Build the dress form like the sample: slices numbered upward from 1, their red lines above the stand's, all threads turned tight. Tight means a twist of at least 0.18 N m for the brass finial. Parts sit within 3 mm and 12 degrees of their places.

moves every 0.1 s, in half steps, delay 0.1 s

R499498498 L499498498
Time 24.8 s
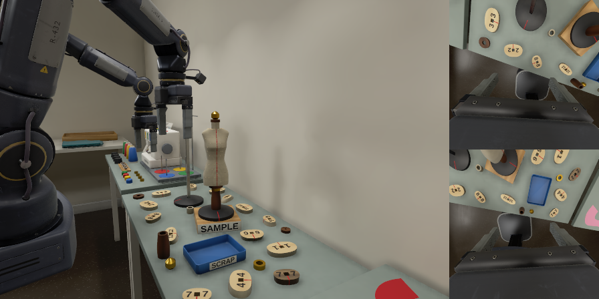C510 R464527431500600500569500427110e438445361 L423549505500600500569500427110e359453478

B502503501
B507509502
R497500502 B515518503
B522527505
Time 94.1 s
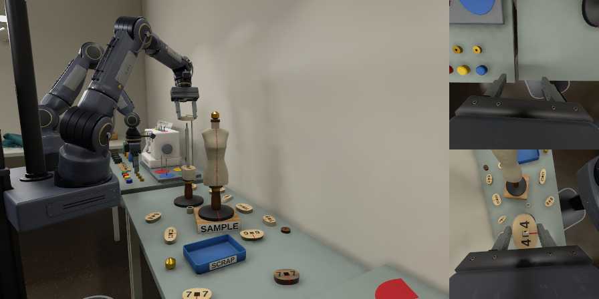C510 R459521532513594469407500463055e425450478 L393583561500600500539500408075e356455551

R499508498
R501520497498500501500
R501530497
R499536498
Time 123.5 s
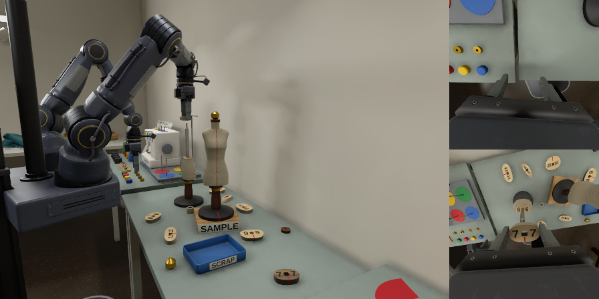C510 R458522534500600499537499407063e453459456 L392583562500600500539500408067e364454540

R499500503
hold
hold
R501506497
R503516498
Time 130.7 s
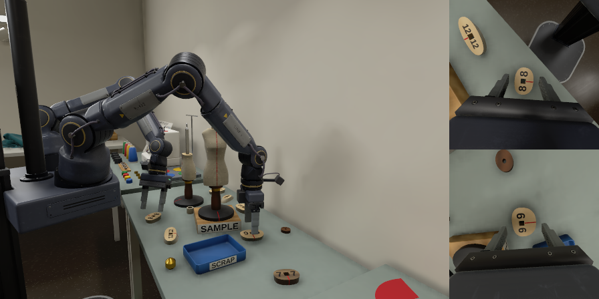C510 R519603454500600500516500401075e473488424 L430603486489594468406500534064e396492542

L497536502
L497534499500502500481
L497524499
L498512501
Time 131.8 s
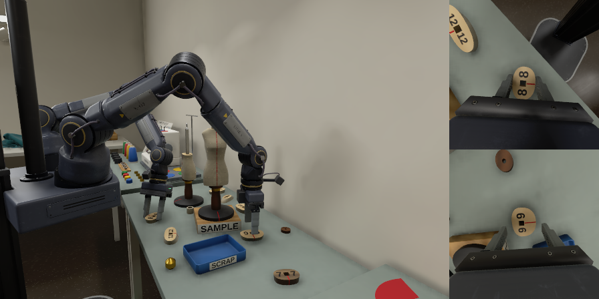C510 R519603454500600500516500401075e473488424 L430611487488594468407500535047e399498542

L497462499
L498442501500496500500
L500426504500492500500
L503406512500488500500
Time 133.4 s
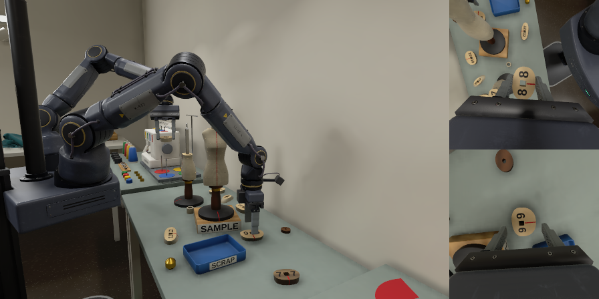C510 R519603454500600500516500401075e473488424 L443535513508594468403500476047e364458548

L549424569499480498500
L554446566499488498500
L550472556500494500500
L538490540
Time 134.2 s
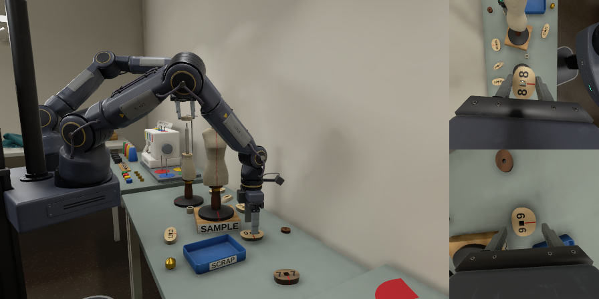C510 R519603454500600500516500401075e473488424 L458521531512594468407500463047e372465549

R497514499 L496506500
R497528499e510524497 L497516502
R497534499 L498528501
R497532499 L497536499
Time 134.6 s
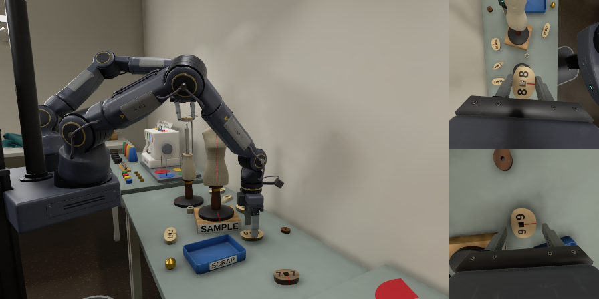C510 R519608453500600500516500401075e475492424 L458524532513594469407500463047e372465550

R498522501 L496538500499500498500
R498510501500500500480 L496536500
R498502501 L497532499
L497530499496500498500
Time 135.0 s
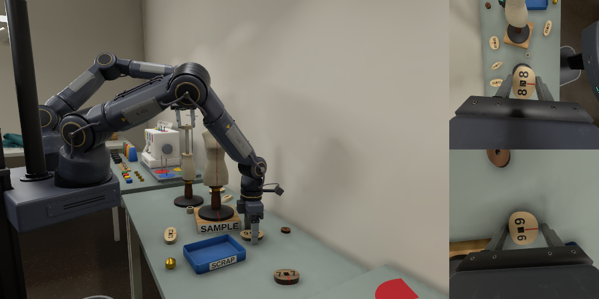C510 R519612454500600500516500401075e476495424 L458532532513594468407500463047e373467552

R497498499 L496516498478500490500
L498500497457500484500
L498494497446500481500
L498494497449500482500
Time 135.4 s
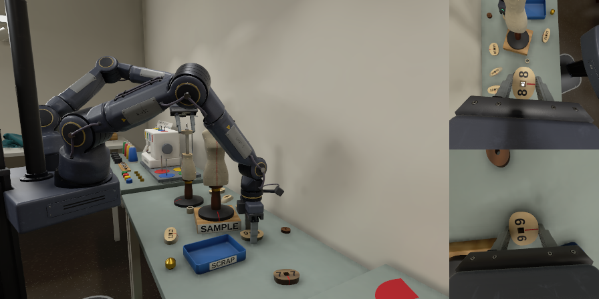C510 R519612454500600500516500401057e476494424 L458535531520584449407500463047e368473563

L497504499478500490500
L497522499504500500500
L497552499512500504500
L497572499
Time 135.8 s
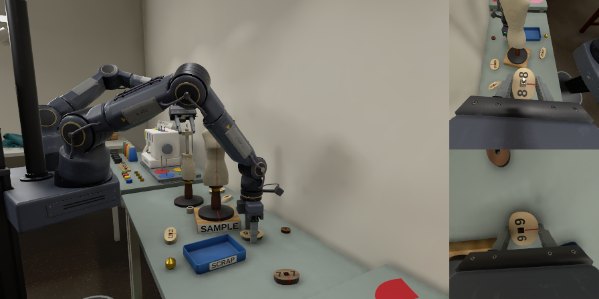C510 R519612453500600500516500401057e476495424 L459538531524576439407501463047e368476566

L497580502
L496570500
L497548499e514518503
L497526499
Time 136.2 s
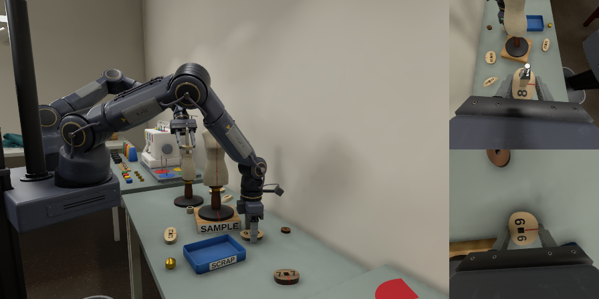C510 R519612454500600500516500401057e476494424 L459554531524576440407500463047e371482568

L497510499
hold
hold
R498478501 L498500501500500500517
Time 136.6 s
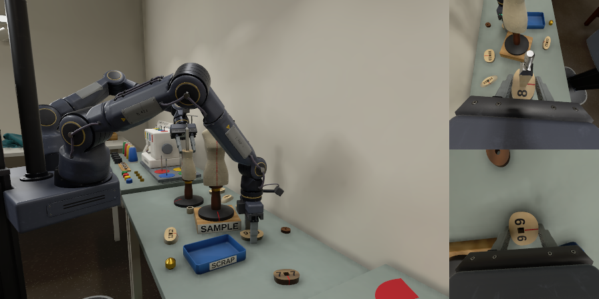C510 R519612454500600500516500401057e476494424 L459556531524576440407500463047e371482568

R497454499500502500500 L497498499
R493426497500506500500 L497498499
R484408493500514500500
R471392487500522500500e448420484
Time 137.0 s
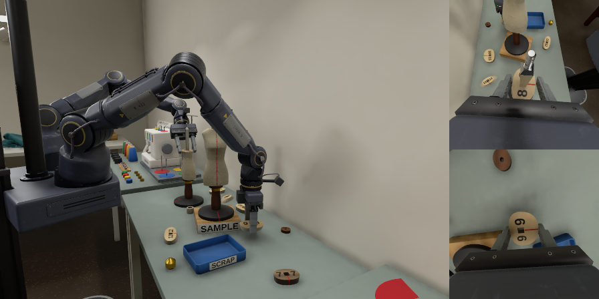C510 R517598453500600500511500401057e471484423 L459556531524576440407500463064e372482568

R456386482500528500500e436414483 L497494502
R446390481500532500500e427412488 L491486512
R436388483501536502500 L486476527
R429394487501538502500 L482470536
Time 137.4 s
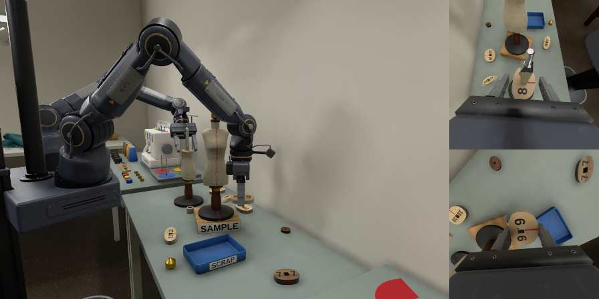C510 R507574449500600500488500401057e455464420 L457554534524576440407500463064e370481569

R424400490499540503500 L481468542500496500500
R419400498499544503500 L477478551507482503500
R417404506501544502500 L470492558513468506500
R415408519501546502500 L462500568518452510500
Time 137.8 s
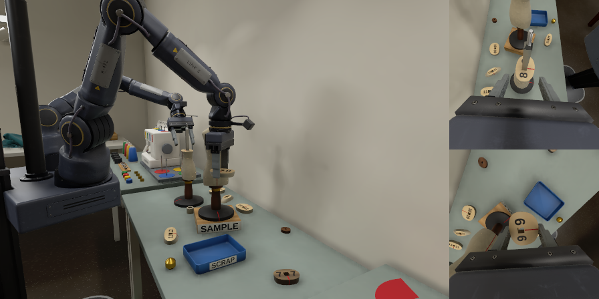C510 R490553448499600501458500409057e432448423 L453550544529580447412500452064e362475570

R414414531501546502500 L455506576518440515500
R416418546501546502500 L454508579520432518500
R420424560501546502500 L454510575520432521500
R429434576501544502500 L457510568516434523500
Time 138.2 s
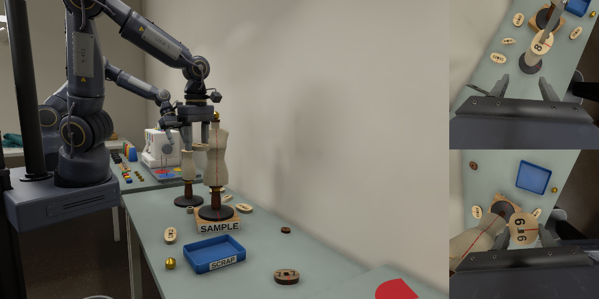C510 R472536458499600501429501429057e410441426 L443552561537590475444500417064e354462562

R438442591500542500500e463496504 L454510567512434528500
R446452603498538501500 L451510565509434530500
R454462610498534501500 L450510563506434529500
R464468618500528500500 L446512565504434530500
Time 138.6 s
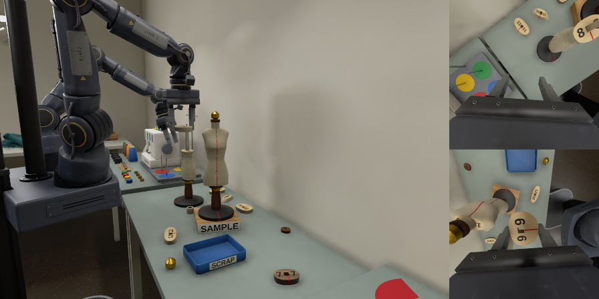C510 R461526479500600500412500452057e409441426 L433554575524597497490499400064e356457553

R471474623503522501500 L444514566500436531500
R480482625503514501500 L447512563498444527500
R485488626500506500500 L452512552495456522500
R491494627500504500500 L463508536495470515500
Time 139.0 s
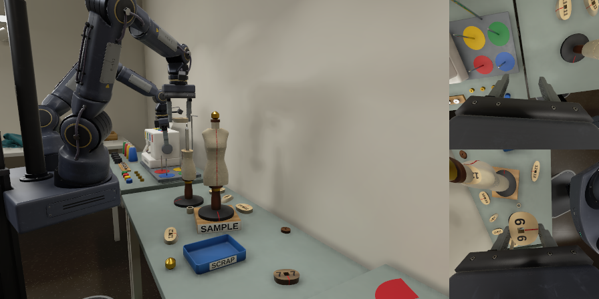C510 R456522505500600500408500462057e438450430 L422557588504600501532500405064e361459553

R494498625 L476506522498482508500
R498500609 L489500509499492503500
R501502595e547542593
R504502561501502497500e528530562
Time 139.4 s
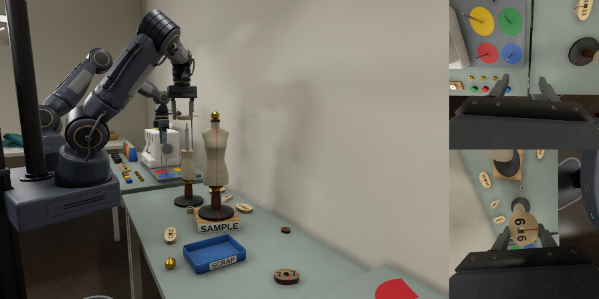C510 R456522530499600500407500463057e455460451 L419558591500600500540499408064e362460554

R503502531e512516535
R500500512e505506516
Re503502505
R499498498 L497500499
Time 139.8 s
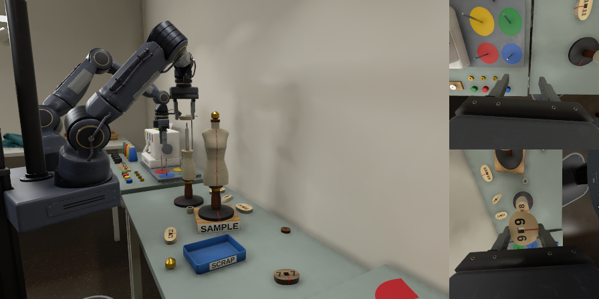C510 R456522534501600500407501464057e456462456 L419558591500600500540499408064e362460554

L497500499
R499500498
R499508498
R499520498501500502500
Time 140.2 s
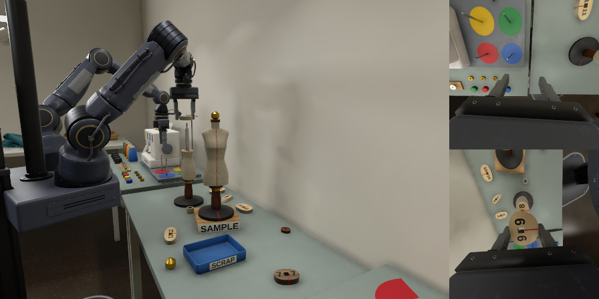C510 R456523534501600500407501464057e457462456 L419558591500600500540499408064e362460554

R499530498
R499536498
R499536498
R497536499
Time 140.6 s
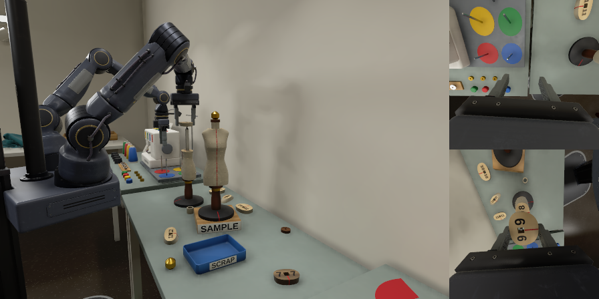C510 R456530534500600501407500464057e458464456 L419558591500600500540499408064e362460554

R497534499
R497530499503500501500
R497516502524500509500e511506456
R496502505549500519500e511504409
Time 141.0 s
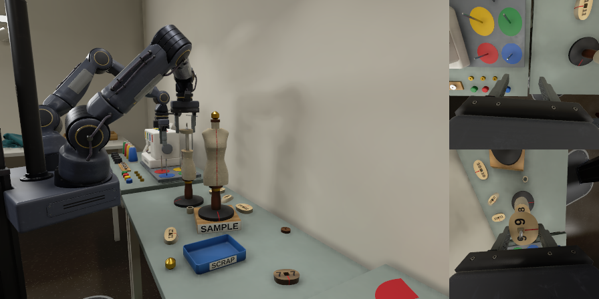C510 R456537534497600507407500464057e460465453 L419558591500600499540499408064e362460554

R494494506568500527500
R494492506576500529500e513526375
R496492505573502528500e526556384
R498492504561502524500e534576405
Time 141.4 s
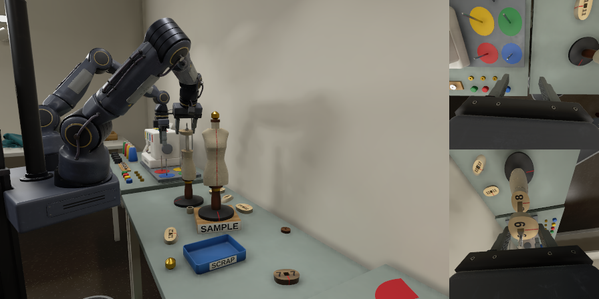C510 R455536536478580556407500464057e463471427 L419558591500600500540499408064e362460554

R498504501
R499520498499500498500
R497544499488500496500
R497558499
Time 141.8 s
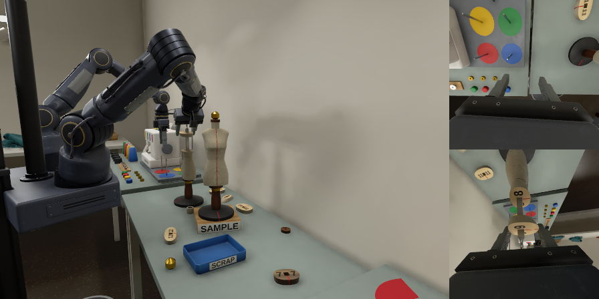C510 R456540536476574563407500464057e466476424 L419558591500600500540499408064e362460554

R499564498
R497556499
R497540499e515520510
R497520499e511514503
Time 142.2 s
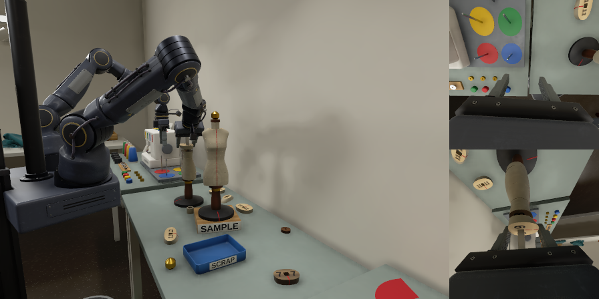C510 R456552536476574563407500464057e469480426 L419558591500600500540500408064e362461554

R499508498
hold
hold
hold
hold
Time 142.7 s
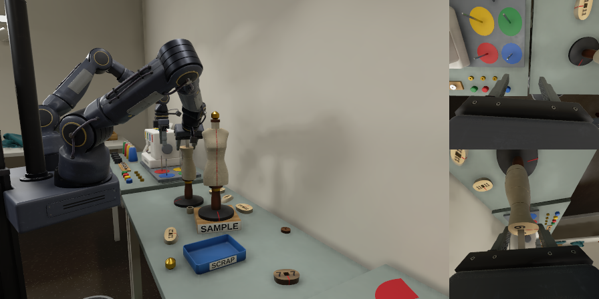C510 R456553536476574563407500464057e470481426 L419558591500600500540499408064e362460554

Re489478513
Re477456523
R497500499e473452528
Re473456528
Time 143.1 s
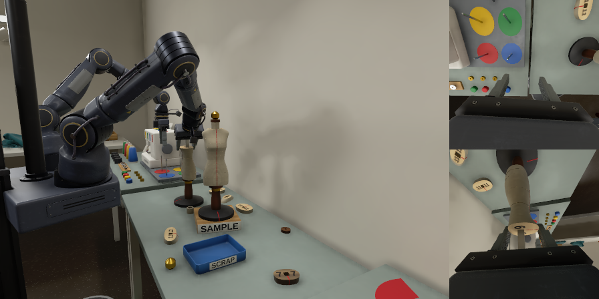C510 R456553536476574563407500464057e466474430 L419558591500600500540499408064e362461554

Re475460529
Re475464529
Re474466530
Re474468530
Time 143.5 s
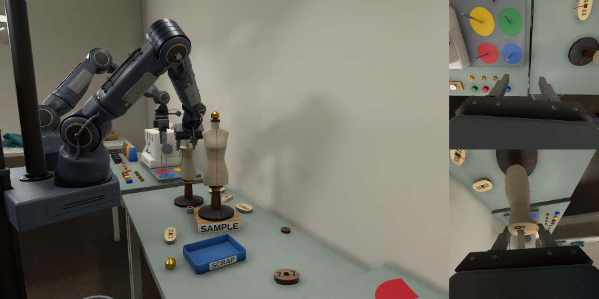C510 R456553536476574563407500464057e460466435 L419558591500600500540500408064e362460554

Re475470532
Re475472532
Re475476532
Re473476533
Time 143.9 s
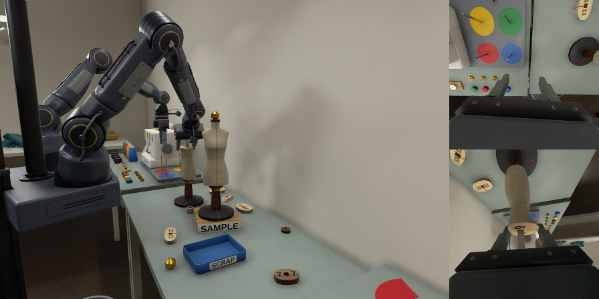C510 R456553536476574563407500464057e454459441 L419558591500600500540500408064e362460554

Re474478534
Re474478534
Re472480535
Re472482538
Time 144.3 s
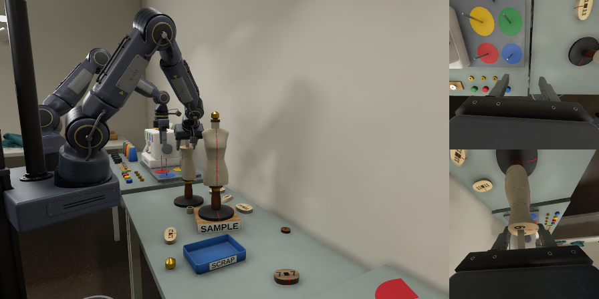C510 R456553536476574563407500464057e448454448 L419558591500600500540500408064e362460554

Re478488530
hold
hold
hold
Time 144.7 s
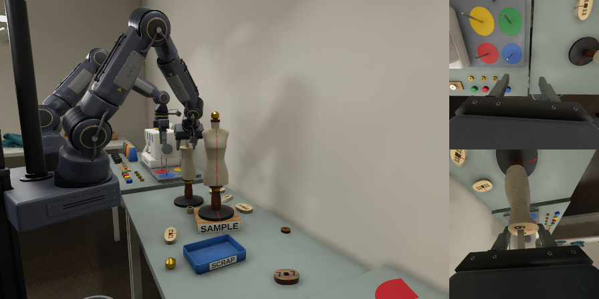C510 R456553536476574563407500464057e445453451 L419558591500600500540499408064e362460554

R497500499500500500517
hold
hold
hold
hold
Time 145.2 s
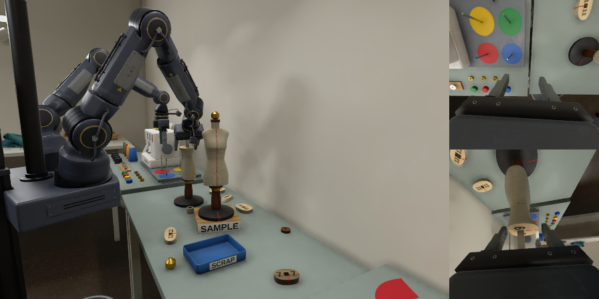C510 R455553536476574563407500464074e445453451 L419558591500600500540499408064e362460554

R500496496
R505486485
R508476471
R513466459499500498500
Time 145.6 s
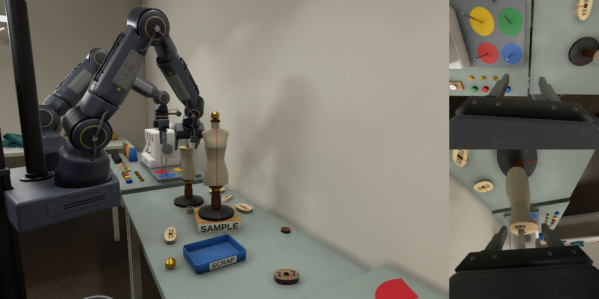C510 R457551533476574563407500464074e443451448 L419558591500600500540499408064e362460554

R519460451496498498500
R532466448488498496500
R548480452479496492500
R568510466468492486500
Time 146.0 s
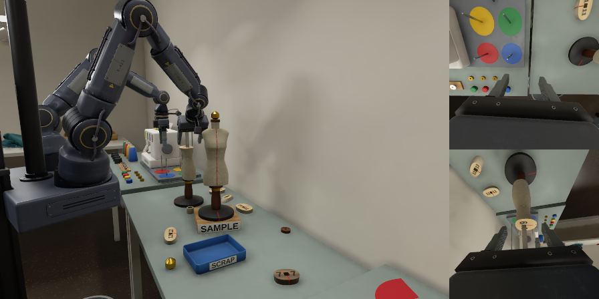C510 R464544523478580556407500463074e438448443 L419558591500600500540499408064e362460554

R583540478459490483500
R585558486455490480500
R582566488454490479500
R576568487455488476500
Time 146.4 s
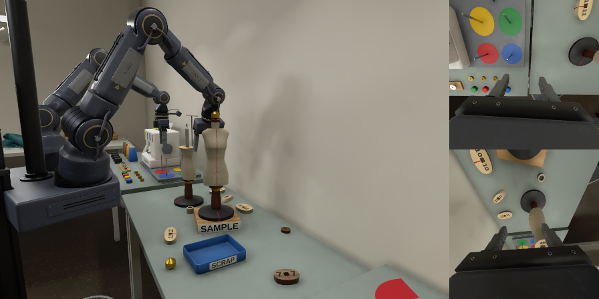C510 R482555519487596526410500456074e444453459 L419558591500600500540500408064e362460554

R575572485455488476500
R576576482458490477500
R576576482463492478500
R576582479466494479500
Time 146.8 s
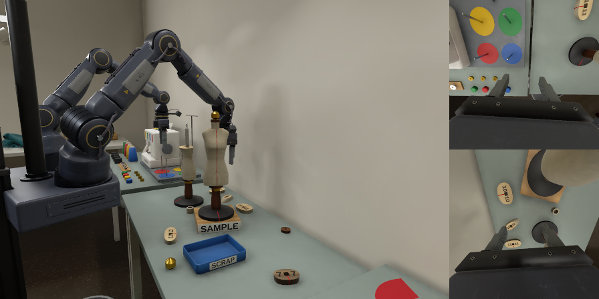C510 R499571515502600495414499449074e450465479 L419558591500600500540500408064e362460554

R574586476469494479500
R573594474472494482500
R565592477476496484500
R544582480484496489500
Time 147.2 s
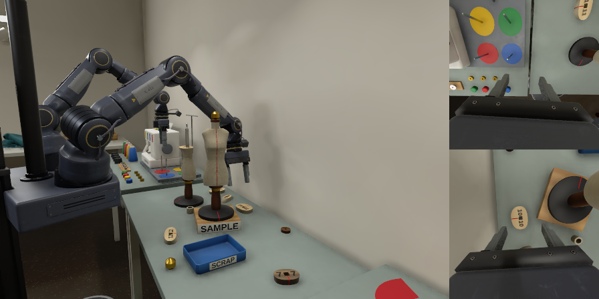C510 R515590511516595474416499446074e455483494 L419558591500600500540500408064e361460554

R525570487491496494500
R510550494
R501532497
R497516499
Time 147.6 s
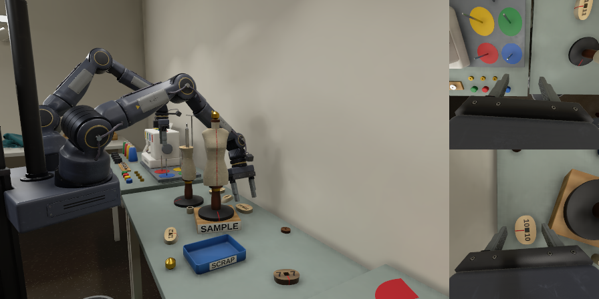C510 R519602509519594471417499445074e458493498 L419558591500600500540499408064e361460554

R498504501502500499500
hold
hold
R497512499
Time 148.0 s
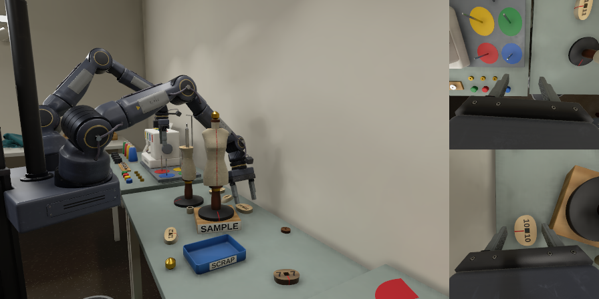C510 R519603509519594471417500445074e458494498 L419558591500600500540499408064e361460554

R496528498500502500500
R498536497
R499532498500500500481
R497524499
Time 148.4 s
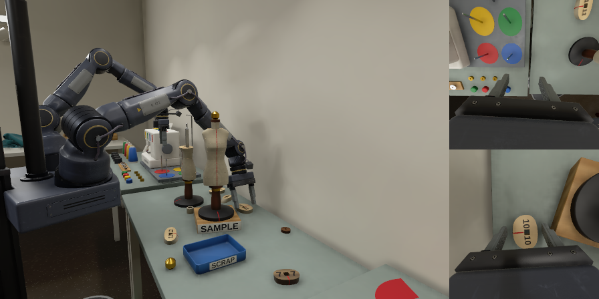C510 R519610509519594471416500445074e459499499 L419558591500600500540499408064e361460554

R498510501
hold
R499500498
hold
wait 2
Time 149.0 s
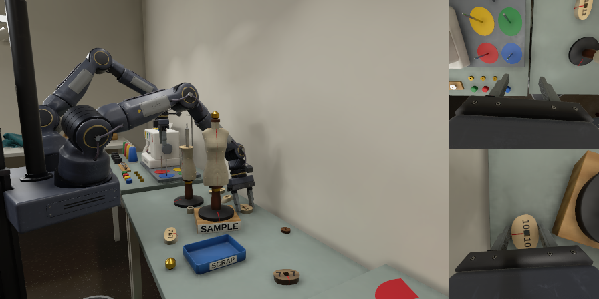C510 R519611509519594471416500445057e459500499 L419558591500600500540499408064e361460554

R499498498
R499480498
R497460499500498500500
R497438502500488500500
R493426504500476500500
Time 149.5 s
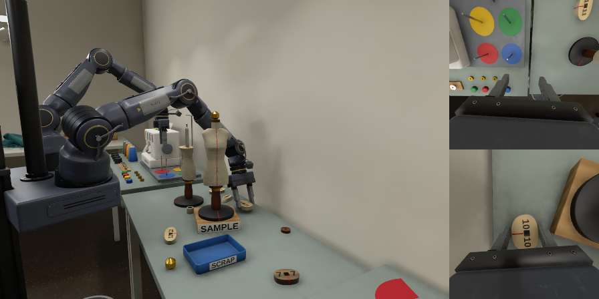C510 R519604509520594472418500442057e458494498 L419558591500600500540499408064e361460554

R487410513503458501500
R478398518503440505500
R475396520503430505500e481408437
R471400522503424505500
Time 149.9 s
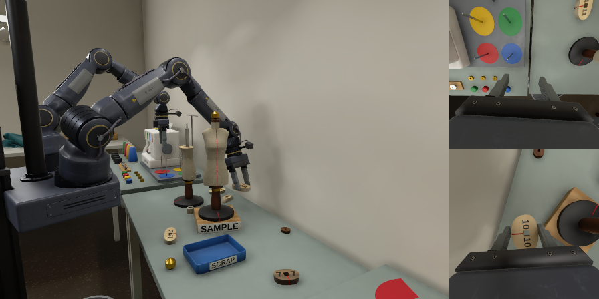C510 R515583513527595484449500414057e452474488 L419558591500600500540499408064e361460554

R469408521502424508500
R466410525501422509500
R463412525500418507500
R461416524500418504500
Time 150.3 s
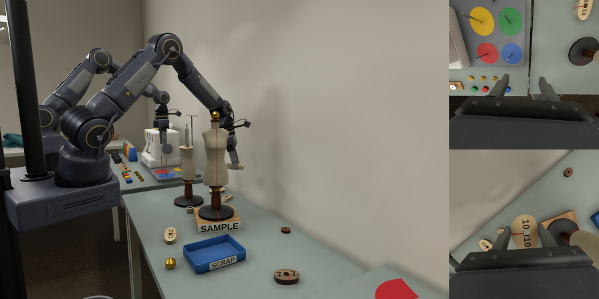C510 R508564518526596501505500400057e449460472 L419558591500600500540499408064e362460554

R457418521499418503500
R453420524499418503500
R451422523499420503500
R448422522500418500500
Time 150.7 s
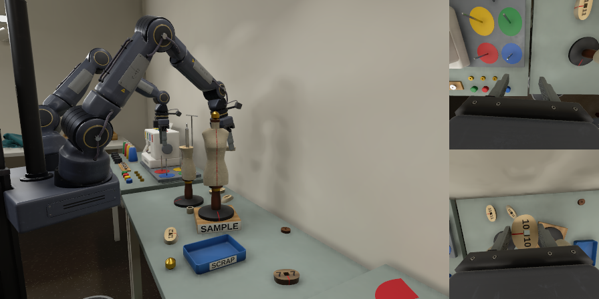C510 R498546523520597515562500421057e446454457 L419558591500600500540499408064e362460554

R442426524502420499500
R437426527503420498500
R429430526505422497500
R421432527506422499500
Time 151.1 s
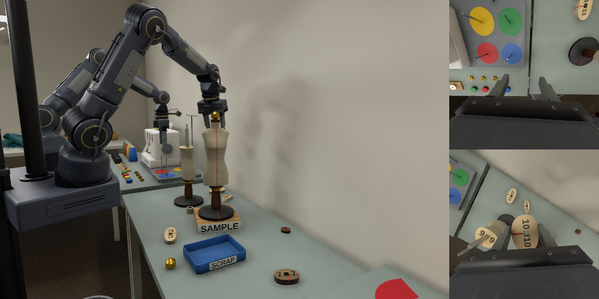C510 R485531529509596526595499470057e442450448 L419558591500600500540499408064e362460554

R411442526507426500500
R402450527510428501500
R403470521507438500500
R410488517505450501500
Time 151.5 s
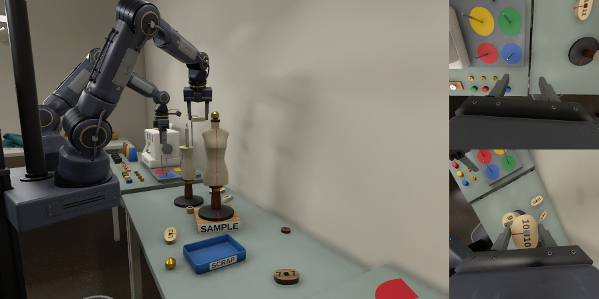C510 R465521534494594532598499521057e439449444 L419558591500600500540499408064e362460554

R434500510503468501500
R463504504500484500500
R482504501500492500500
hold
